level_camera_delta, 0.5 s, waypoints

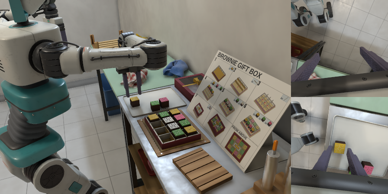R -98 550 1094, 0 100 0, 94 0 34, 47. L -494 384 1351, 0 100 0, -72 0 69, 128. Base. Camera 620, -4 47 88, 100 8 0

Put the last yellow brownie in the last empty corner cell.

R501528499500499500497 L500500500
